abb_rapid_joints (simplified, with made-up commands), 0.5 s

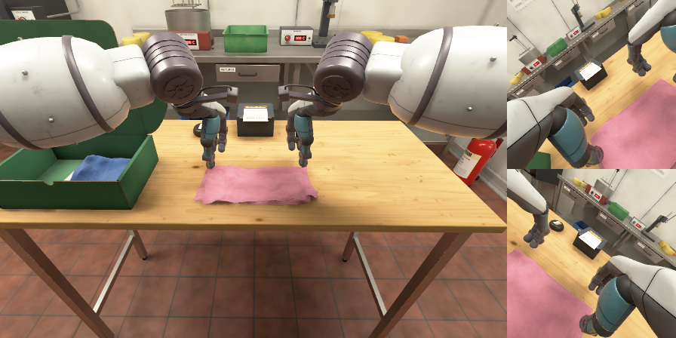R joints 132 45 -92 109 65 -73 61, 787 -115 72, -5 -1 -100, 99 12 -6, 56, tips 21 20 153, 30 96 155, 6 96 154. L joints 125 44 -83 110 63 -78 60, 778 97 72, -6 1 -100, -99 13 6, 56, tips 22 -20 153, 30 -96 155, 6 -96 155. Torso joints 291. Base. Head 0 37. Camera 261 0 414, 80 0 -60, 0 -100 0
T_ROB_R: MoveAbsJ [131.5,45.4,-92.3,108.7,65.3,-72.6,60.9], v10, fine, tool0;
T_ROB_R: g_MoveTo 56.3;
T_ROB_R: Set_thumb [21.3,19.5,153.4];
T_ROB_R: Set_index [29.7,96.1,154.6];
T_ROB_R: Set_middle [6.2,96.3,154.4];
T_ROB_L: MoveAbsJ [124.7,43.9,-83.5,109.7,62.5,-78.2,59.8], v10, fine, tool0;
T_ROB_L: g_MoveTo 55.7;
T_ROB_L: Set_thumb [21.7,-19.9,153.4];
T_ROB_L: Set_index [30.0,-96.1,154.8];
T_ROB_L: Set_middle [5.7,-95.9,154.7];
Set_torso [290.9];
Set_base [0.0,0.0,0.0];
Set_head [0.0,37.2];

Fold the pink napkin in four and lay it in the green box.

T_ROB_R: MoveAbsJ [130.7,47.3,-90.8,108.3,70.6,-64.4,44.1], v20, fine, tool0;
T_ROB_R: g_MoveTo 56.1;
T_ROB_R: Set_thumb [21.4,19.1,153.5];
T_ROB_R: Set_index [29.7,96.2,154.5];
T_ROB_R: Set_middle [6.2,96.5,154.4];
T_ROB_L: MoveAbsJ [124.3,47.3,-82.5,113.2,67.1,-70.5,46.3], v60, fine, tool0;
T_ROB_L: g_MoveTo 55.5;
T_ROB_L: Set_thumb [21.8,-19.2,153.4];
T_ROB_L: Set_index [30.2,-96.7,154.7];
T_ROB_L: Set_middle [5.5,-96.0,154.9];
